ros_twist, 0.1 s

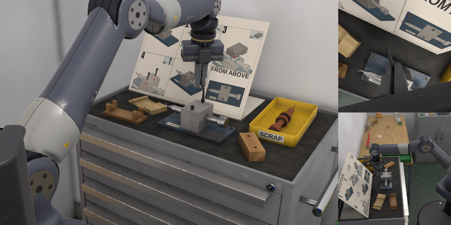R 522 -418 113, 6 0 -100, -1 -100 0, 4. Base. Camera -567 -170 526, 90 -13 -42, -14 -99 2

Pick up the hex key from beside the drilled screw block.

twist: {linear: {x: 0.000, y: 0.000, z: 0.000}, angular: {x: 0.01, y: -0.03, z: 0.00}}
gripper: {position: 0.019}
cmd_vel: {linear: {x: 0.000, y: 0.000}, angular: {z: 0.00}}
